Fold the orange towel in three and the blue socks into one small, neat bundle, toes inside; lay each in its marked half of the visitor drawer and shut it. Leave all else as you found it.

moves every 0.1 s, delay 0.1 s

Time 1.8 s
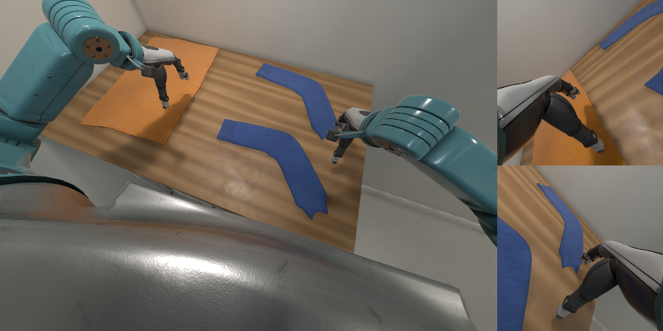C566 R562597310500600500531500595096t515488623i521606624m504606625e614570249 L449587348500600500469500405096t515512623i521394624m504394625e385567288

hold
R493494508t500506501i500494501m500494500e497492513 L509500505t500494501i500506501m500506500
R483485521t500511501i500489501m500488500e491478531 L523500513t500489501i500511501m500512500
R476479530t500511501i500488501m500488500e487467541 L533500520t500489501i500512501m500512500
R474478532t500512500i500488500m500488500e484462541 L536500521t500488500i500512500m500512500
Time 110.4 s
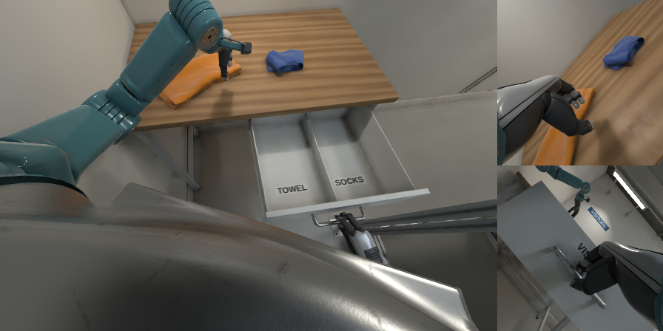C566 R572637261490569571471429565010t516535624i521562625m504559625e574580157 L485586367501600510494510401040t515480624i521426625m504425625e424575312

Ri500507500
Rt500496500
hold
R501497499
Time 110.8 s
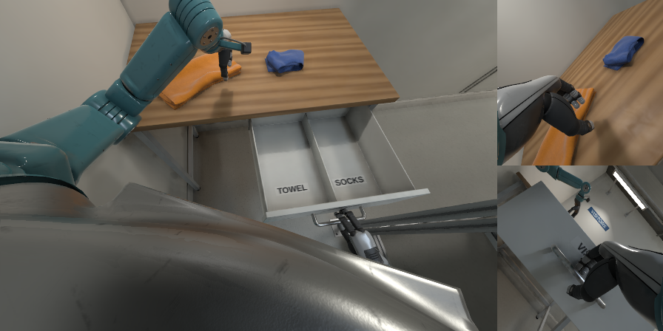C566 R572637261490569571471429565035t515522624i521572625m504572625e574580157 L485586367501600510494510401040t515480624i521426625m504425625e424575312

R503485493
R506471489500501500500
R509460492
R512455499
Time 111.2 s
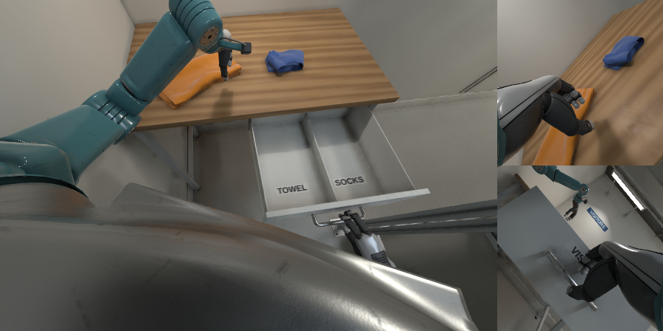C566 R574631259490570571471430565036t515521624i521572625m504573625e575575153 L485586367501600510494510401040t515480624i521426625m504425625e424575312

R514453504500500500500
R516455507
R520459513501500500500
R525463519502500500500
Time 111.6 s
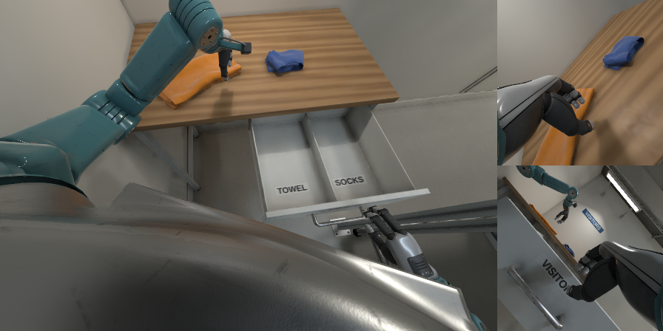C566 R580612260490570571471430565036t515521624i521572625m504573625e583562149 L485586367501600510494510401040t515480624i521426625m504425625e424575312

R528467523503500500500
R526471521503501500500
R516482513502501500500
hold
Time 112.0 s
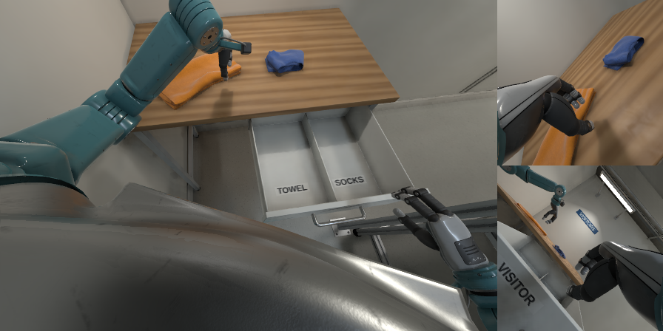C566 R590598268490568572471428564036t515521624i521572625m504573625e594557153 L485586367500600510494510401040t515480624i521426625m504425625e424575312

hold
hold
hold
R502500501500501500500
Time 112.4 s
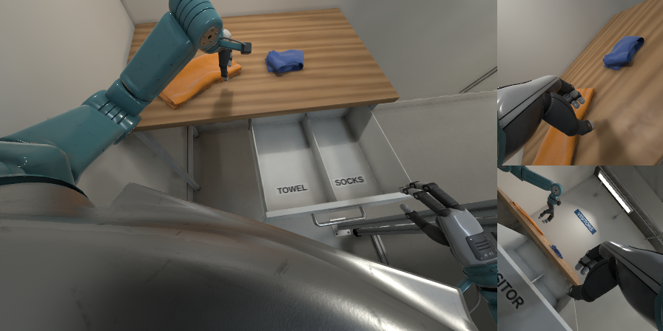C566 R592596269490568573471428563036t515521624i521572625m504573625e595557154 L485586367501600510494510401040t515480624i521426625m504425625e424575312

R506501504501503499500
R511501507502505499500
R516502510502508499500
R522502512502511499500
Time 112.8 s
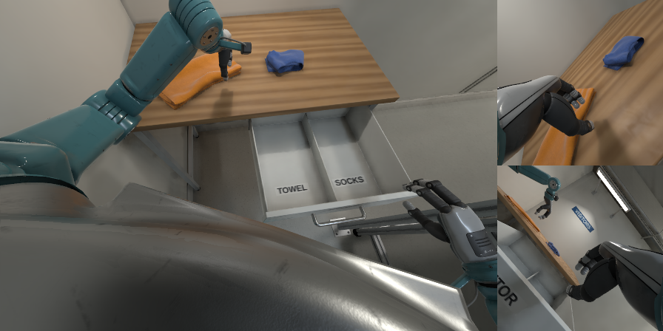C566 R595596271495566575474427563036t515521624i521572625m504573625e595560154 L485586367501600510494510401040t515480624i521426625m504425625e424575312

R526502515502514498500
R530504517502516498500
R533505518502518499500
R535506519502519500500
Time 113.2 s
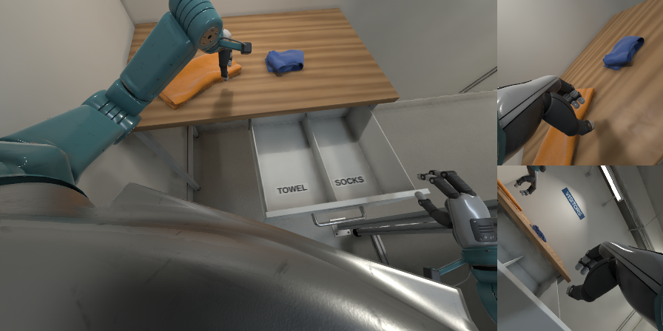C566 R608598278512564576486426565036t515521624i521572625m504573625e593568157 L485586367500600510494510401040t515480624i521426625m504425625e424575312

R535507521502519502500
R534508523501519503500
R531510525499519504500e494534531
R527512527497518506500e493535536
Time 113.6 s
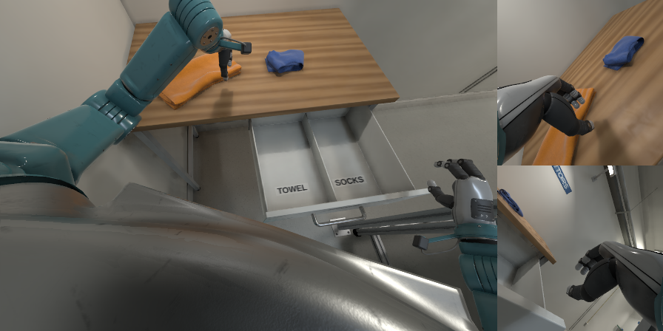C566 R623601287531563571507424565036t515521624i521572625m504573625e590581166 L485586367500600510494510401040t515480624i521426625m504425625e424575312

R521513530496516508500
R514512534495514509500e495530546
R507510538495511509500e495527550
R498508541494507510500e495523553
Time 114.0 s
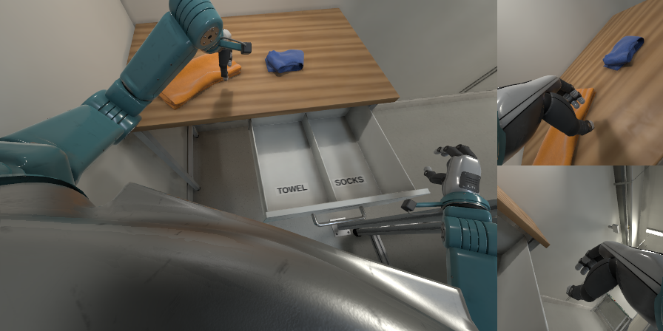C566 R631606300537571559530430565036t515521624i521572625m504573625e588595183 L485586367500600510494510401040t515480624i521426625m504425625e424575312

R491505544492504510500e497518556
R484500546491501510500e498512558
R478495546491498509500e498506557
R473490545492495508500e498501556
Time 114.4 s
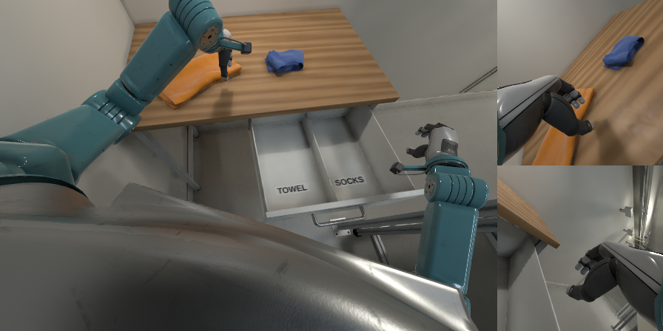C566 R628608316530581550542442570036t515521624i521572625m504573625e587603207 L485586367500600510494510401040t515480624i521426625m504425625e424575312

R469485542491493507500e498497554
R467482539491492505500e498493552
R467479534491491504500e498489547
R467478529492490503500e498487543
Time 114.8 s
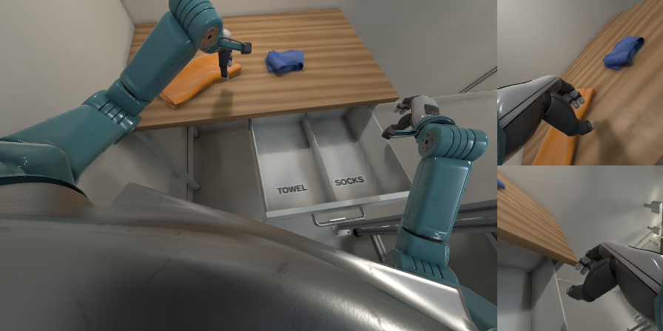C566 R615603334517590541540456580036t515521624i521572625m504573625e586602230 L485586367500600510494510401040t515480624i521426625m504425625e424575312

R469477524493490501500e498486538
R472479520494491500500e498486533
R476480516494492500500e498486528
R480483511495493500500e498488523
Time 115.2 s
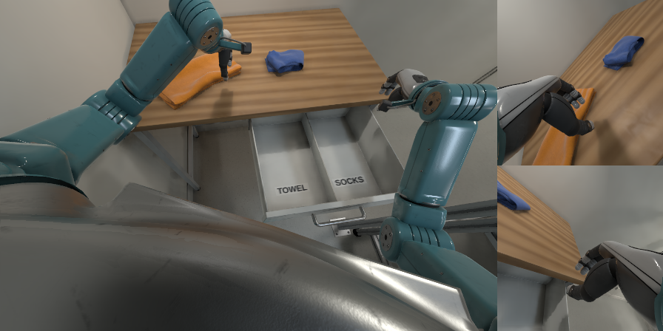C566 R601593345510594532528467590036t515521624i521572625m504573625e586596246 L485586367500600510494510401040t515480624i521426625m504425625e424575312

R485486508497494499500
R490490505498496499500
R494495503
R497498501
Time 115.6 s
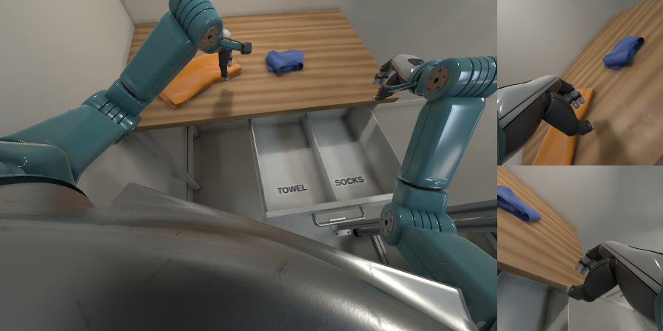C566 R595588348509596528521471593036t515521624i521572625m504573625e585592254 L485586367500600510494510401040t515480624i521426625m504425625e424575312

hold
hold
hold
Le507507497
Le517518491
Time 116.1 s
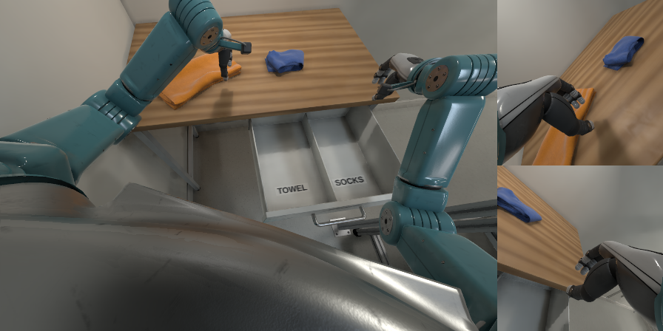C566 R594588348508596528521471593036t515521624i521572625m504573625e585592254 L485586367501600510494510401040t515480624i521426625m504425625e424575312

Le526525487
L500500500e531525486
Le533523485
Le534520484
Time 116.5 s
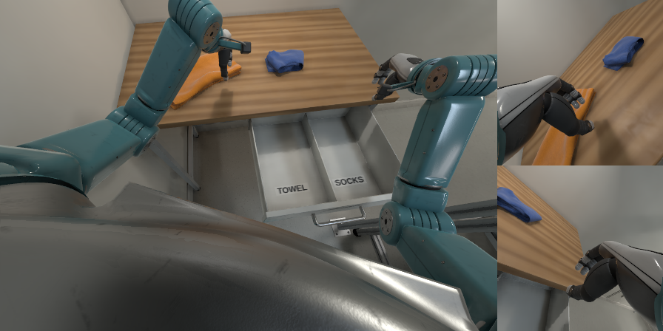C566 R594588348508596528521471593036t515521624i521572625m504573625e585592254 L485586367501600510493510401040t515480624i521426625m504425625e433584307

Le536517484
Le536513484
Le525508489
hold
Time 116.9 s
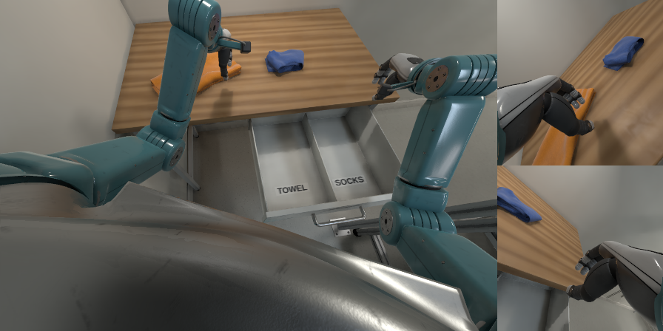C566 R594588348508596528521471593036t515521624i521572625m504573625e585592254 L485586367501600509494510401040t515480624i521426625m504425625e448591301

R500500500
L500500500
hold
hold
B500499505
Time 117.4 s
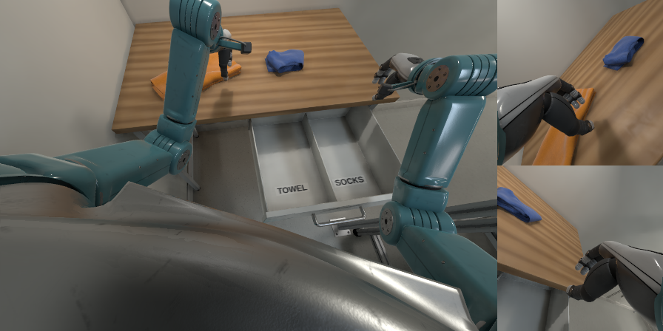C566 R594588348508596528521471593036t515521624i521572625m504573625e585592254 L485586367500600510494510401040t515480624i521426625m504425625e451592299

B501497516
B502493532
B503490546
B504488557
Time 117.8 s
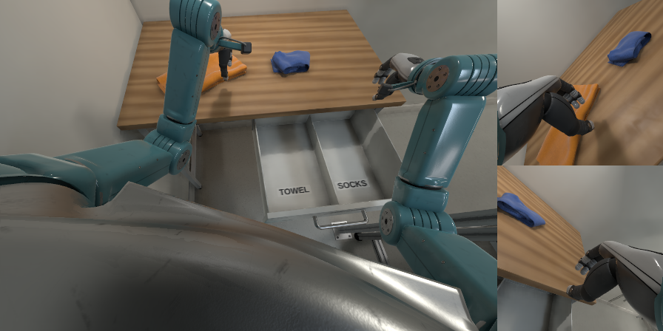C566 R594588348508596528521471593036t515521624i521572625m504573625e585592256 L485586367500600510494510401040t515480624i521426625m504425625e450592299

B505487565
B505486569
B504487568
B504488563
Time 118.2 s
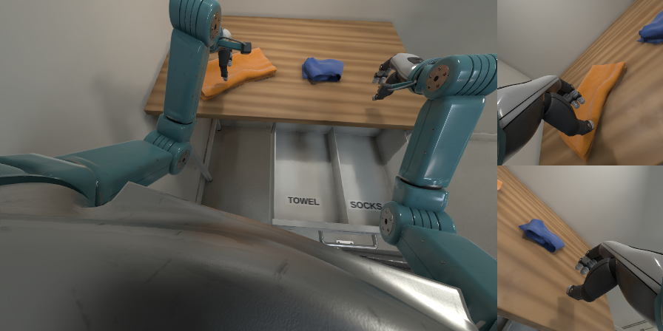C566 R594588348509596528521471593036t515521624i521572625m504573625e585592254 L485586367501600510494510401040t515480624i521426625m504425625e451592299

B504489555
B503491543
B502494529
B501497513
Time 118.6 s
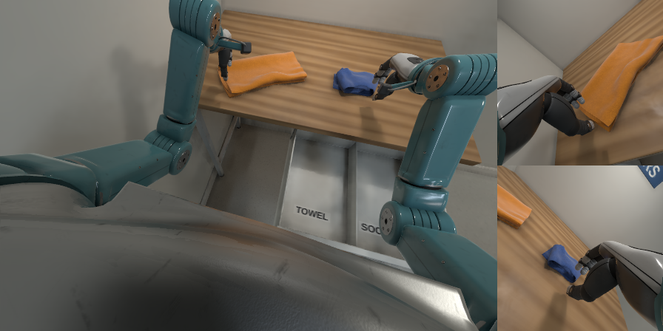C566 R594588348509596528521471593036t515521624i521572625m504573625e585592256 L485586367501600510494510401040t515480624i521426625m504425625e450592299

hold
hold
hold
hold
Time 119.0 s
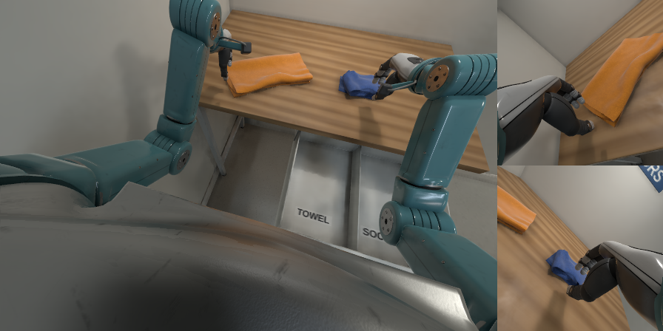C566 R594588348508596528521471593036t515521624i521572625m504573625e585592254 L485586367501600510494510401040t515480624i521426625m504425625e450592299

R507502521494500502500t500498500i500502500m500502500e512480518
R514504540489500503500t500492500i500508500m500507500e513462537
R517503547487500504500t500487500i500513500m500513500e509452543
R514503544488500504500t500483500i500516500m500516500e505449540
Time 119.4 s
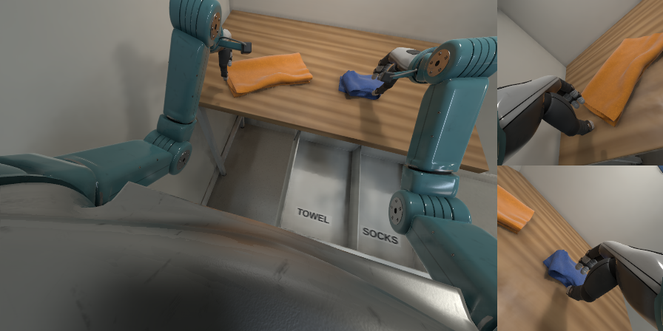C566 R597589356506598520522479595041t515519624i521575625m504575625e588584262 L485586367500600510494510401040t515480624i521426625m504425625e450592300

R511501530492501502500t500482500i500517500m500517500e502459529
R506500514t500482500i500517500m500517500
R501500503500500500500t501484499i500512500m500516500
R500500500
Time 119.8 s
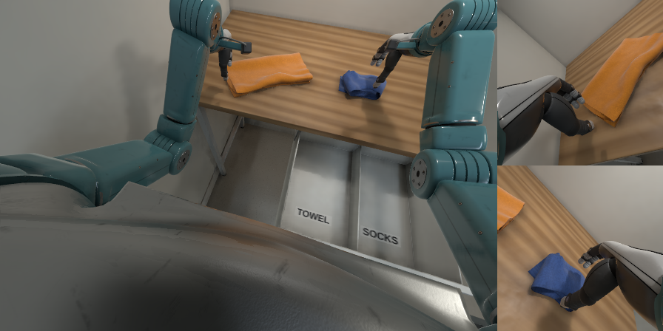C566 R602590368502600507523492597078t515501624i521593625m504593625e589568274 L485586367500600510494510401040t515480624i521426625m504425625e450592299

Ri500504499
R500504502499500500500i500503499
R500520506496500501500
R499533510494500502500
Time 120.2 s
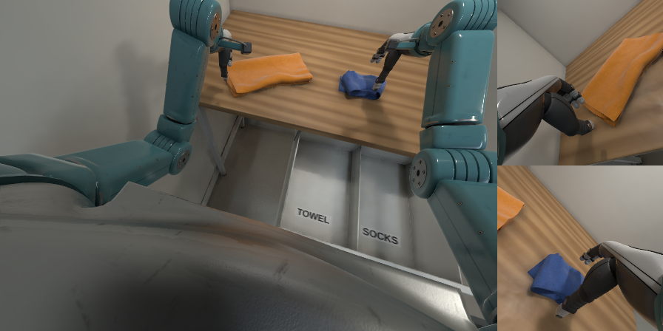C566 R602590369502600507523493597096t516488623i521605625m504606625e589568274 L485586367500600510494510401040t515480624i521426625m504425625e451592299

R499534508495500502500
R499526503
R500518501499500500500
R500512500
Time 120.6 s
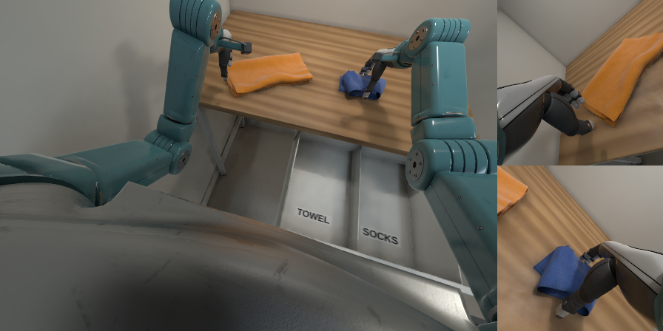C566 R601603371500600500523500597096t516488623i521606624m504606625e586566277 L485586367500600510494510401040t515480624i521426625m504425625e451592299

R500505500
hold
Rm501500500
hold
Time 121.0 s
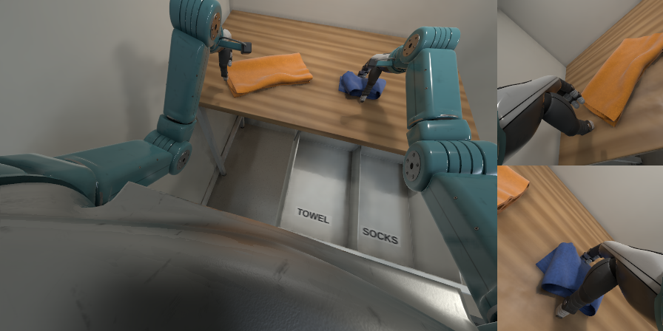C566 R601606371500600500523499597096t516488623i521606624m503606625e585566277 L485586367501600510494510401040t515480624i521426625m504425625e451592300

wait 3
R500503500
Rt499503501i500496501m501495500
hold
R500503499t500507501i500493501
Rt500503501i500497501m500498501
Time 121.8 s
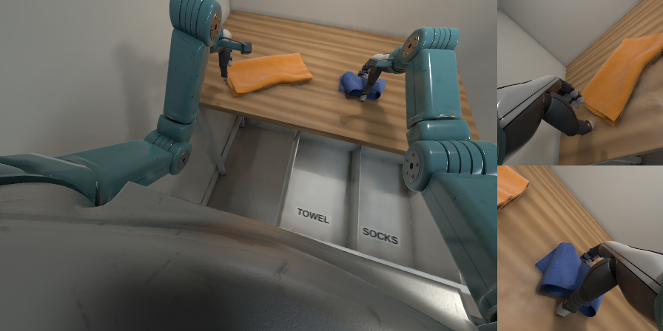C566 R601606372500600501523499597096t515490624i521603625m504604625e585566277 L485586367500600510494510401040t515480624i521426625m504425625e451592299

Rt500508502i500495501m500497501
Rt500502500i500498500m500495501
R500504499t500505501i500496501m500497501
Rt500510501i500493501m500495500
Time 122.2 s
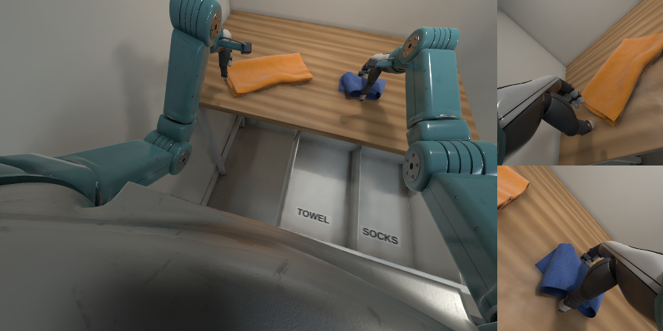C566 R601606372500600501523499597089t515496625i521599626m504603625e585566277 L485586367501600510494510401040t515480624i521426625m504425625e451592299

Rt500518502i499488502m500492501
hold
Rt501514500i500491500m500495500
Ri500494500m500497500
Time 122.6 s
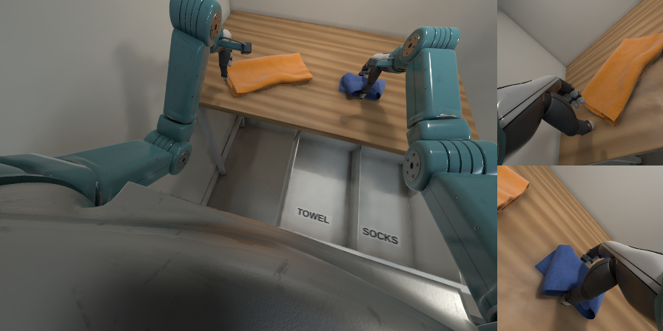C566 R601606372500600501523499597072t515506627i521591627m504596626e585566277 L485586367501600510494510401040t515480624i521426625m504425625e451592300

Rt501509499i500495500m500497500
Rt500510499i500495500m500496500
R501504499t500509499i500494500m500495500
Rt500509498i500493499m500495500
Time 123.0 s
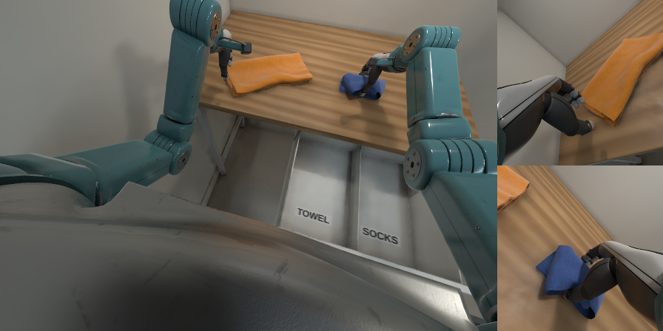C566 R601605372500600500523500597060t516513626i521585627m504592625e585566277 L485586367501600510494510401040t515480624i521426625m504425625e451592300

Rt501511497i500490498m500491499
Rt501512497i500488498m500489499
R500503499t500511497i500488498m500487499
R500503499t500506499
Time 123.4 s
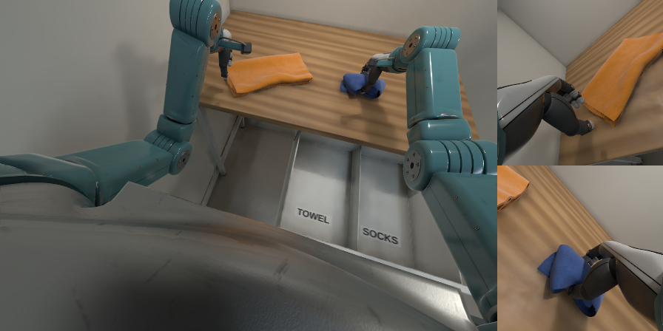C566 R601606371500600500523500597039t516525623i521576625m505583624e585566277 L485586367500600510494510401040t515480624i521426625m504425625e451592299

Rt500501500i500496499m500494500
R500503499t500497501i500499500m500497501
Rt499496501
R500504499i500500501
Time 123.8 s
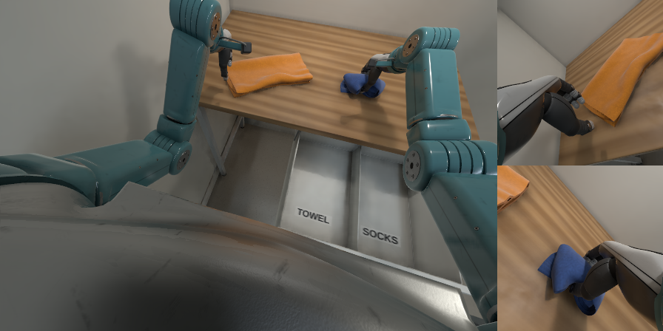C566 R601606372500600501523499597030t516527623i521569624m505574624e585566277 L485586367501600510494510401040t515480624i521426625m504425625e451592299

Rt500498501
Rt500497501i500502501
Rt500495501i501504500m500500501
Rt500494501i501505500m500501501
Rt500493501
Rt500493500i500502500
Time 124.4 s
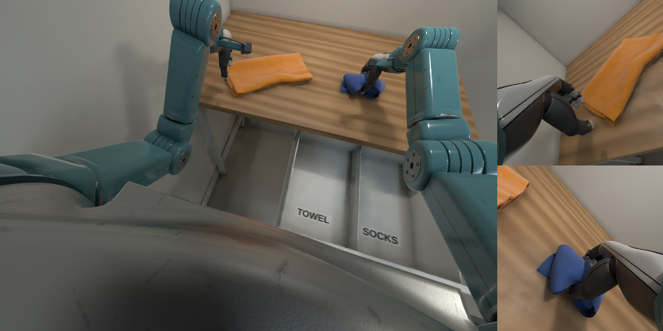C566 R601606372500600501523499597035t515524624i521573625m504574625e585566277 L485586367501600510494510401040t515480624i521426625m504425625e451592300

R500504499t500499500i500496500m500497500
Rt500505499i500497500m500499500
Rt500514498i499493499m500497500
Rt501520496i499491498m500496499
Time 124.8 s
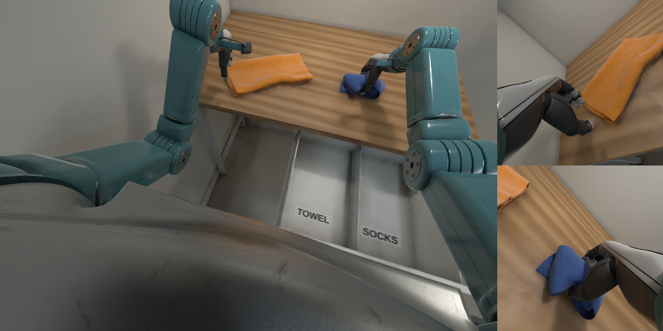C566 R601606372500600500523500597034t515523624i521571625m504573625e585566277 L485586367501600510494510401040t515480624i521426625m504425625e451592300

Rt501517496i499491498m500495499
Rt501512497i500492498m500494499
Rt501509498m500495500
R500504499i500492499m500495500
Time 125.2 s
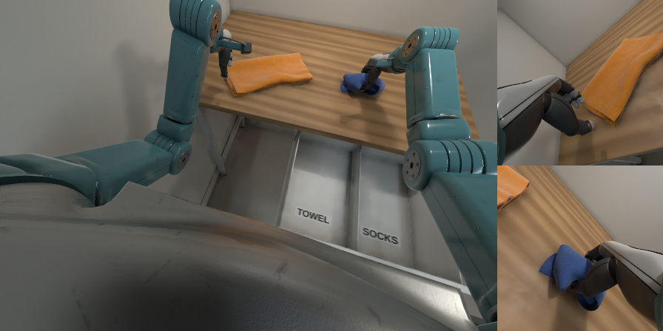C566 R601606372500600501523499597016t516536622i521566624m504569624e585566277 L485586367501600510494510401040t515480624i521426625m504425625e451592299

Rt501509497i500492498
Rt501510497i500492498m500495500
Rt501511497i500491498
Rm500495499
hold
R500505498t501512496i499491497m500495499
hold
Rm500495499
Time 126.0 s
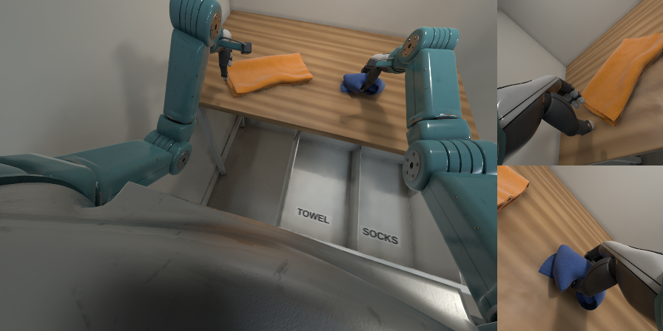C566 R601606372500600501523499597014t516536623i521564625m504566624e585566277 L485586367501600510494510401040t515480624i521426625m504425625e451592299

R501504498i500491498
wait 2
Rm500495499
Rt501513496
hold
Ri500490497m500495499
hold
R500505499m500494499
Ri499490497
hold
R500500500500500500500t501514495
R500491497502500500500
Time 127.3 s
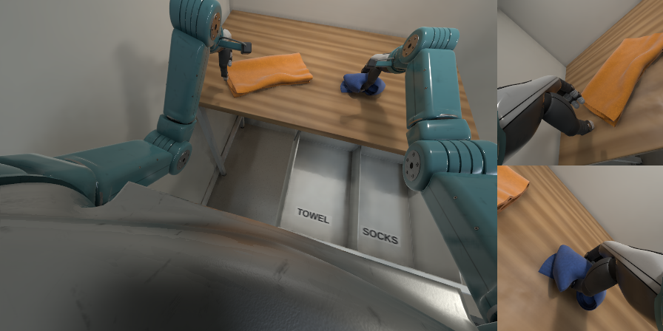C566 R601606372500600501523499597014t516536623i521564625m504565624e585566277 L485586367501600510494510401040t515480624i521426625m504425625e451592300

R499478492504500499500
R499467489506500498500
R498463490507500498500i500490497e512508489
R498474493505500499500e510503493
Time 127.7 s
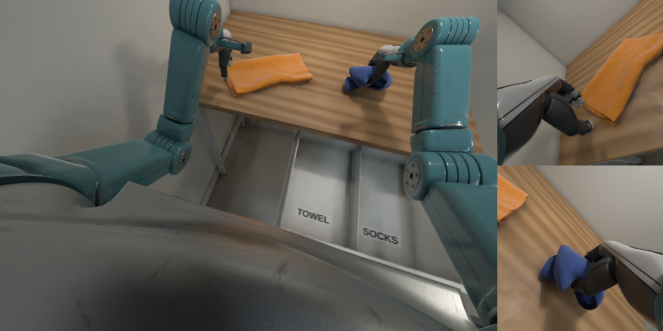C566 R601596369503600508522492597013t516536623i521564625m504565625e588570273 L485586367501600510494510401040t515480624i521426625m504425625e451592300

R499489497
R499498500500500500500
hold
hold
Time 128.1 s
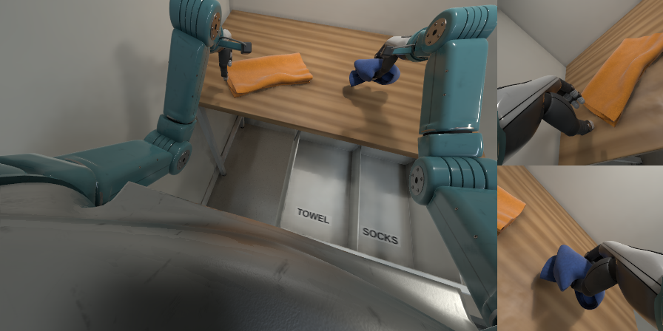C566 R600591368503599511523489597013t516536623i521564625m504565625e590571271 L485586367501600510494510401040t515480624i521426625m504425625e451592299

hold
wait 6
R505500479
R510499458500501500500
R513499447
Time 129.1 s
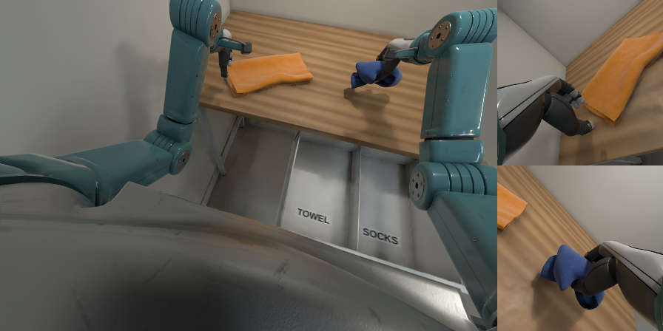C566 R602591362504599511523489597013t516536623i521564625m504565625e591573269 L485586367501600510494510401040t515480624i521426625m504425625e451592299

R513498447
R512499447
R512499447499501501500
R512499447
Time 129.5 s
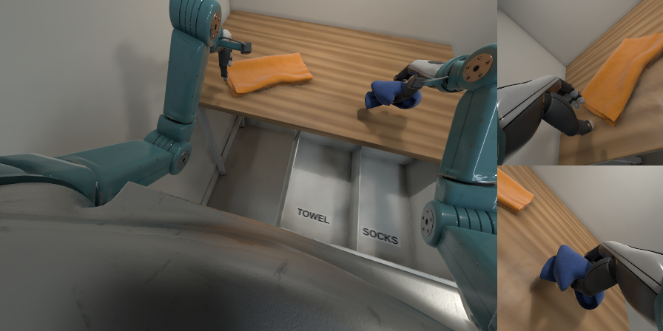C566 R606590340504599511523488596013t516536623i521564625m504565625e599584253 L485586367501600510494510401040t515480624i521426625m504425625e451592299

R512498448
R512498448498501500500
R513499447
R512501447
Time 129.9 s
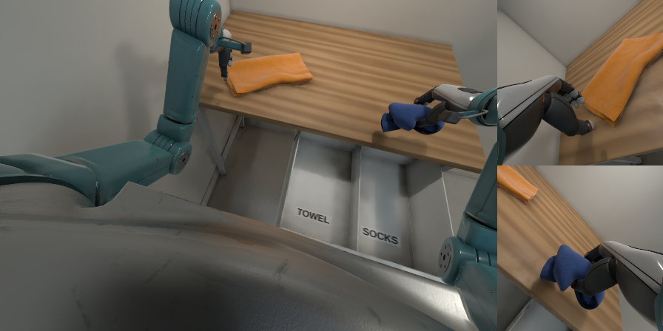C566 R611589318503599510525489596013t516536623i521564625m504565625e605588235 L485586367501600510494510401040t515480624i521426625m504425625e450592299

R512504448
R511512450499501501500
R509520452
R507530458
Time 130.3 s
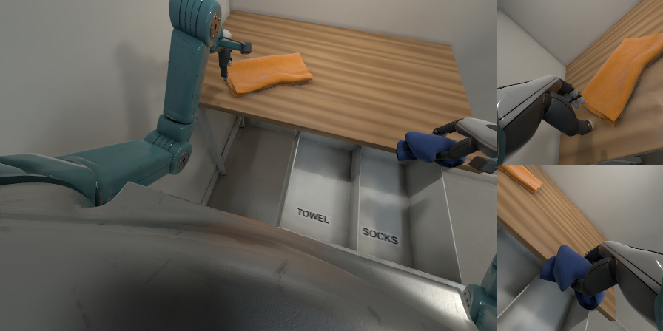C566 R616593297503599510526489596013t515536623i521564625m504565625e607591215 L485586367501600510494510401040t515480624i521426625m504425625e450592299

R505538465e472513455
R503545473498500500500
R501548478
R501550481
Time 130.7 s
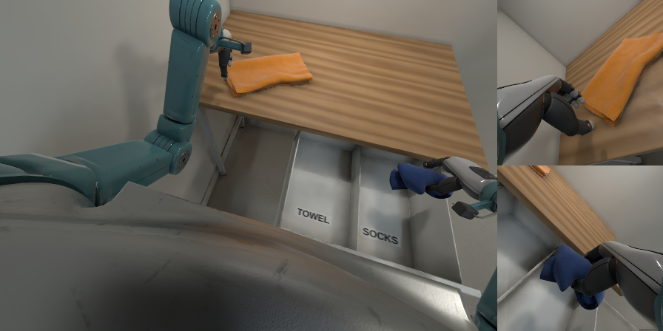C566 R617609283502600509526491596013t515536623i521564625m504565625e596596195 L485586367501600510494510401040t515480624i521426625m504425625e451592299

R500550482499501500500
R500547485
R500543488498500500500
R500535492
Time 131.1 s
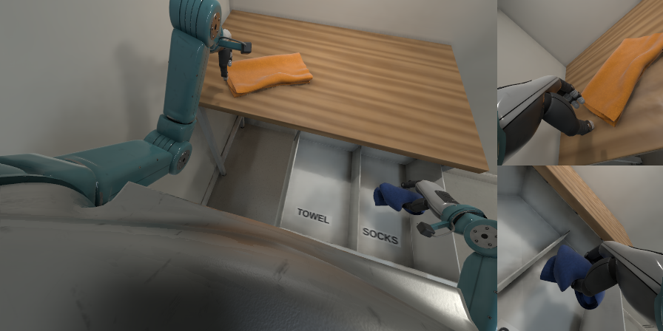C566 R617630276502600508527492596013t515536623i521564625m504565625e585598185 L485586367501600510494510401040t515480624i521426625m504425625e451592299

R500526496497500501500
R500522499497500501500
R500521501497500501500e496504507
R500522501497500501500
